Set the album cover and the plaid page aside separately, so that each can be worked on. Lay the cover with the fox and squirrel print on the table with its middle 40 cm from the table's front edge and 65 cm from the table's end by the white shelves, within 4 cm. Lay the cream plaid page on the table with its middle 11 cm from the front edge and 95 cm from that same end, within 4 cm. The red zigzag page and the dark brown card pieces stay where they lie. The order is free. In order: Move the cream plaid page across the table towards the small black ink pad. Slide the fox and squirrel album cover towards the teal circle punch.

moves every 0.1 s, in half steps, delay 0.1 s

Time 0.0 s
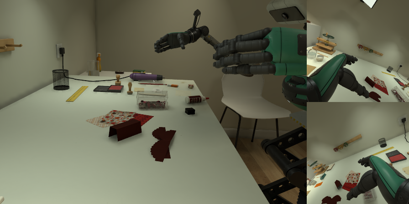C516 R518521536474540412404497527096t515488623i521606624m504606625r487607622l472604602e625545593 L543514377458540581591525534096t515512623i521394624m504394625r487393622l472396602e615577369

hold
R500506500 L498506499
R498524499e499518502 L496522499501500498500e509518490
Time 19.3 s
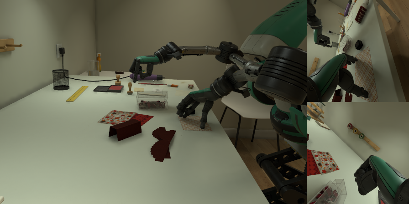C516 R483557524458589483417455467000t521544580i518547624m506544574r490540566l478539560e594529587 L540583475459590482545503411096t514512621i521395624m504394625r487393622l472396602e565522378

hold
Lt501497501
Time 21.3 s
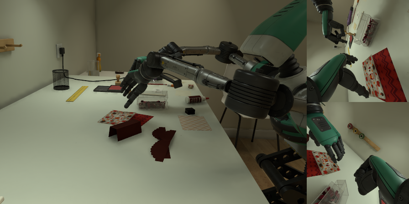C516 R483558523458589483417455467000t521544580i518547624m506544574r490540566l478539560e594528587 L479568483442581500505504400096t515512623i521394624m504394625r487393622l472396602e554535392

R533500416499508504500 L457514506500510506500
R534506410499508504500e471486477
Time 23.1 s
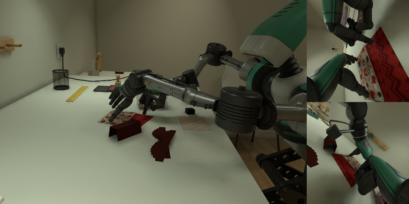C516 R495581489454588486416452476000t521544580i518547624m506544574r490540566l478539560e577530576 L467582485439579505496504400096t515512623i521394624m504394625r487393622l472396602e551546397

R500522500e495510496
R502518501i499501500e496508499 Lt502500500
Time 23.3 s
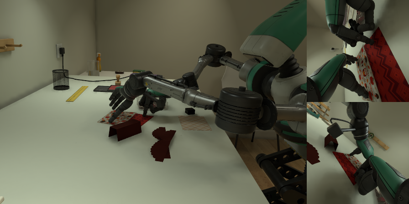C516 R495583489453587486416451476000t521544580i518548624m506544574r490540566l478539560e576532576 L467582485439579505496504400096t513512623i521394624m504394625r487393622l472396602e551546397

Re496510499
Lt503500500
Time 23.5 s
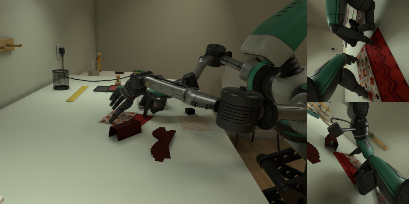C516 R496583489453587486416451476000t521544580i517548625m506544574r490540566l478539560e576532576 L467582485439579505496504400096t513512623i521394624m504394625r487393622l472396602e551546397

Ri500501500
Ri499500500 Lt504500500
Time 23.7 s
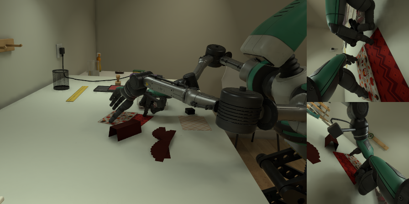C516 R496583489453587486416451476000t521544580i517548624m506544574r490540566l478539560e576532576 L467583485439579505496504400096t513512623i521394624m504394625r487393622l472396602e551546397

hold
Ri500501500 Lt505500500
Ri500499500
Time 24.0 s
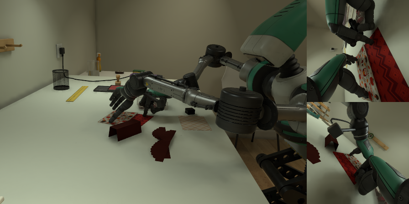C516 R496583489453587486416451476000t521544580i517548625m506544574r490540566l478539560e576532576 L467583485439579505496503400096t513512623i521394624m504394625r487393622l472396602e551546397

L496504499
R498514501 L489506488500502500500
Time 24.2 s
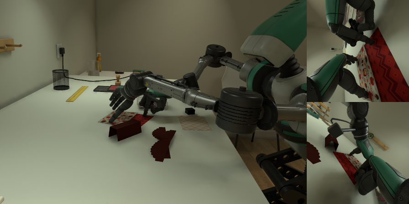C516 R496583489453587486416451476000t521544580i517549625m506544574r490540566l478539560e576532576 L467583485439579505496503400096t514513622i521394624m504394625r487393622l472396602e551546397

R498512501 L476508474t505499500e504506495
L463510456501504502500e502512492
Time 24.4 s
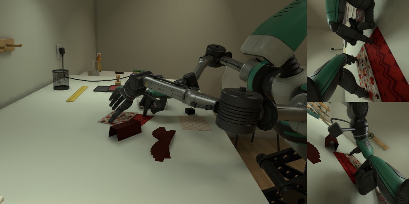C516 R496583489453587486416451476000t521544580i517550625m506544574r490540566l478539560e576532576 L466582484438579505495503400096t514512622i521394624m504394625r487393622l472396602e551547397

L456510444501504504500
Ri500498499 L448510429503504505500t506499500
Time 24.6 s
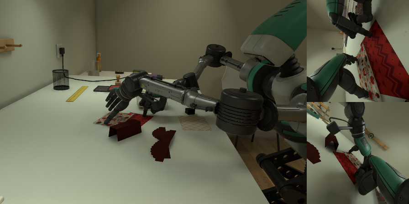C516 R496583489453587486416451476000t521544580i517549625m506544574r490540566l478539560e576532576 L463582479438578506494503400096t514512622i521394624m504394625r487393622l472396602e551547397

Ri500497499 L443510417503502505500t508498501
L442510406503494503500t508497501
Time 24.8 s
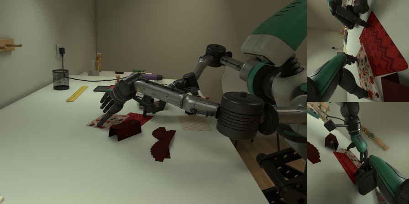C516 R496583489453587486416451476000t521544580i517550625m506544574r490540566l478539560e576532576 L458582473436577507493503400096t514511622i521394624m504394625r487393622l472396602e551549396

Ri500499500 L447510401501488502500t507498501
Ri500497499 L457512396502480501500t508499500e509502467
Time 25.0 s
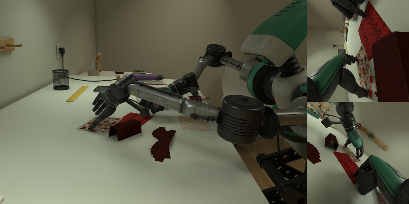C516 R496583489453587486416451476000t521544580i517549625m506544574r490540566l478539560e576532576 L453582464435576506495503400096t514508623i521394624m504394625r487393622l472396602e551551395

L466512394502474499500t508501500e512496458
L473510390503470497500e516494451
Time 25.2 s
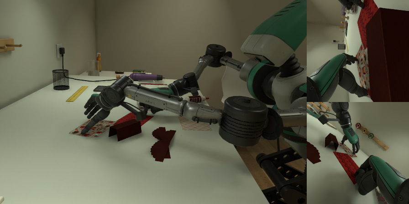C516 R496583489453587486416451476000t521544580i517549625m506544574r490540566l478539560e576532576 L449582454434575501502503400096t513507623i521394624m504394625r487393622l472396602e552551392

R498508501i500496499 L480510390503468497500t509502500e519496449
R498486501 L489510388501468496500t510502500e524494447
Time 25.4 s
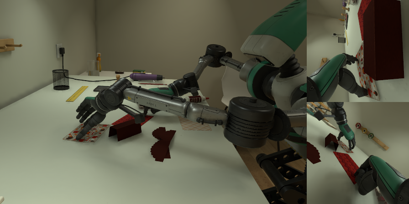C516 R496583489453587486416451476000t521544580i517549625m506544574r490540566l478539560e576532576 L447582443435576494512503401096t513507623i521394624m504394625r487393622l472396602e553550388

R498456501 L499510389504470495500e526494445
R498420499 L509510390504476495500t511502500e531496442
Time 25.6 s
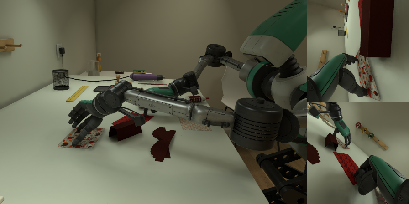C516 R496582489454588486416452476000t521544580i517546624m506544574r490540566l478539560e576532576 L446582432436576487523503403096t513507623i521394624m504394625r487393622l472396602e556549383

R498396499i500501501 L517510390504482495500
R499388502i500502501 L528510396503492497500
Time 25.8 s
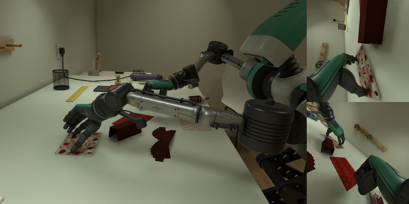C516 R496573489454588486416452476000t521544580i518546624m506544574r490540566l478539560e578528576 L447582422438577483530503405096t514507623i521394624m504394625r487393622l472396602e558548377

R500388506e527458500 L537512407503504497500
R500410521 L543512425503514497500
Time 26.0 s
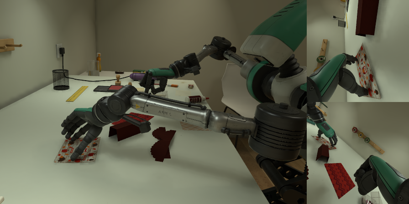C516 R496562490454588486416452476000t521544580i518547624m506544574r490540566l478539560e581523576 L450582412439577482532503405096t514507623i521394624m504394625r487393622l472396602e562548372

R500438535 L543512444503518497500
R498480541 L537512459503518497500t509502499
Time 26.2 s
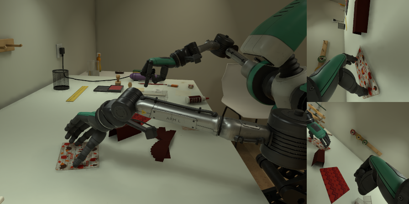C516 R496553492454588486416452476000t521544580i518547624m506544574r490540566l478539560e584520576 L454582406439578485526503404096t514507624i521394624m504394625r487393622l472396602e566550366

R501512534 L530512467503516497500
R501524519 L519512478503510497500t509502500
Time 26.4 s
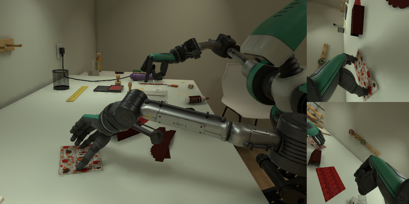C516 R496551495454588486416452476000t521544580i518547624m506544574r490540566l478539560e587520579 L457582403439578488522502402096t514507623i521394624m504394625r487393622l472396602e569551363

R498514508 L507510490
R498502499 Lt508502500
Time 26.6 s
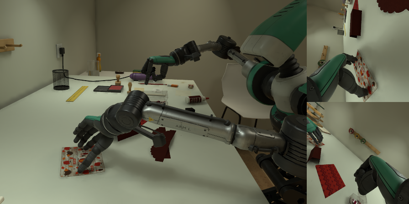C516 R496553498454588486416452476000t521544580i518547624m506544574r490540566l478539560e588522580 L459582401439579491517502402096t514507623i521394624m504394625r487393622l472396602e571551361

hold
Lt507502499
hold
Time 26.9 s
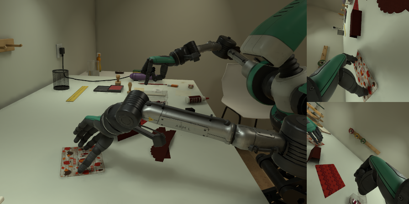C516 R496554498454588486416452476000t521544580i518547624m506544574r490540566l478539560e588522580 L459582401439579491517502402096t514507623i521394624m504394625r487393622l472396602e571551361

Lt506502500
hold
R499502498
hold
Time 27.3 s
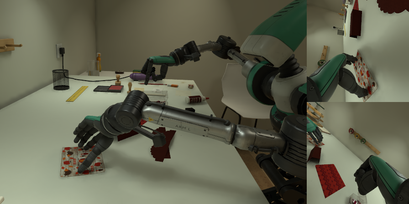C516 R496553498454588486416452476000t521544580i518547624m506544574r490540566l478539560e588522580 L459582401439579491517502402096t514507623i521394624m504394625r487393622l472396602e571551361

hold
R498500499
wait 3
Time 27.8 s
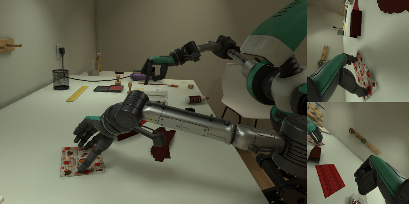C516 R496554498454588486416452476000t521544580i518547624m506544574r490540566l478539560e588522580 L459582401439579491517502402096t514507623i521394624m504394625r487393622l472396602e571551361

Lt506501499
hold
L501498496
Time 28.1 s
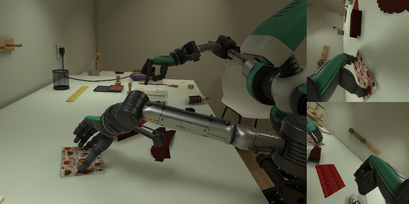C516 R496554498454588486416452476000t521544580i518547624m506544574r490540566l478539560e588522580 L459582401439579491517502402096t513507623i521394624m504394625r487393622l472396602e571551361

L501476496t505501500
L502446494e502476501
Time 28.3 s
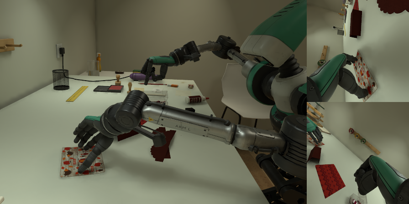C516 R495554498454588486416452476000t521544580i518547624m506544574r490540566l478539560e588522580 L460582401440579491517502402096t516508622i521394624m504394625r487393622l472396602e571551361

L504418493t499502501e501466502
L513408477t497503501e507466498
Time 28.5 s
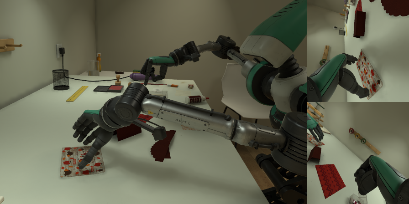C516 R495554497454588486416452476000t521544580i518547624m506544574r490540566l478539560e588522580 L460576400440579492518503402096t518508622i521394624m504394625r487393622l472396602e571550361

L524414455502502501500t497503500e518474489
L531428436
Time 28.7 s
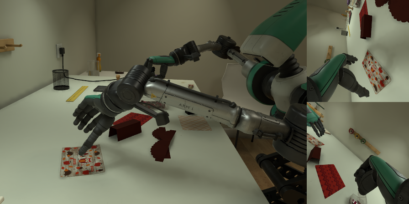C516 R496553498454588486416452476000t521544580i518547624m506544574r490540566l478539560e588521580 L461567398439579492518503402096t516511623i521394624m504394625r487393622l472396602e571546361

L533440428
L532450432
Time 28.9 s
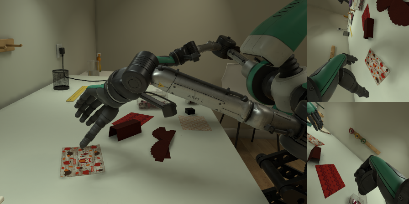C516 R495554498454588486416452476000t521544580i518547624m506544574r490540566l478539560e588522580 L464560391439579493517504402096t515511623i521394624m504394625r487393622l472396602e573544360

L527460443
L518474459
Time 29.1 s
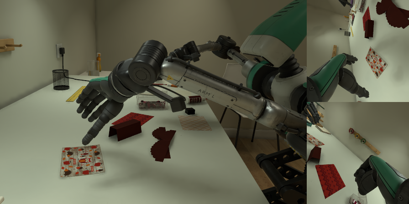C516 R495554498454588486416452476000t521544580i518547624m506544574r490540566l478539560e588521580 L467555384439579493517504402096t515512623i521394624m504394625r487393622l472396602e576543358

L510488480
hold
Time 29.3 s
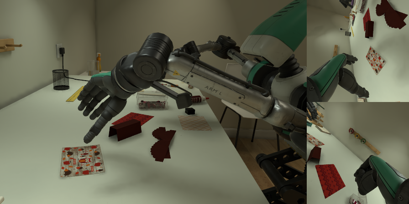C516 R495554498454588486416452476000t521544580i518547624m506544574r490540566l478539560e588521580 L469553381439579493517504402096t515512623i521394624m504394625r487393622l472396602e577542357

hold
L499500502
hold
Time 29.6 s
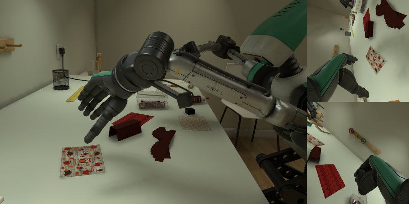C516 R495554498454588486416452476000t521544580i518547624m506544574r490540566l478539560e588521580 L469553380439579493517504402096t515512623i521394624m504394625r487393622l472396602e577542357

hold
hold
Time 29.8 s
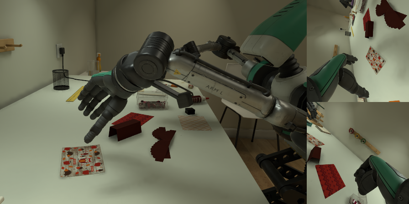C516 R495554498454588486416452476000t521544580i518547624m506544574r490540566l478539560e588521580 L469553381439579493517504402096t515512623i521394624m504394625r487393622l472396602e577542357

hold
hold
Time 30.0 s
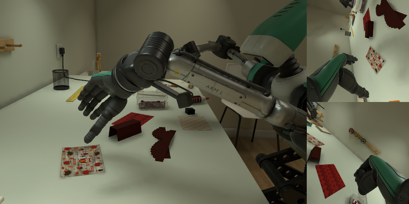C516 R495554497454588486416452476000t521544580i518547624m506544574r490540566l478539560e588521580 L469553381439579492517504402096t515512623i521394624m504394625r487393622l472396602e577542357

hold
hold
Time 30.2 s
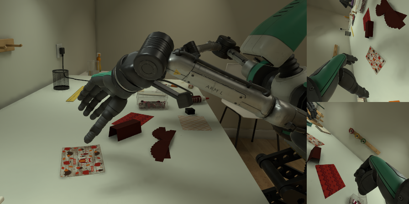C516 R495554497454588486416452476000t521544580i518547624m506544574r490540566l478539560e588521580 L469553381439579492517504402096t515512623i521394624m504394625r487393622l472396602e577542357

hold
hold
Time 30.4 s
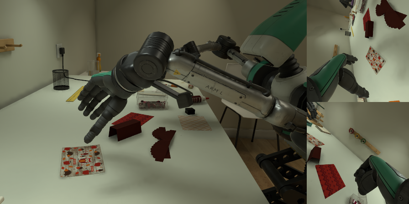C516 R495554497454588486416452476000t521544580i518547624m506544574r490540566l478539560e588521580 L469553381439579492517504402096t515512623i521394624m504394625r487393622l472396602e577542357

hold
hold
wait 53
done
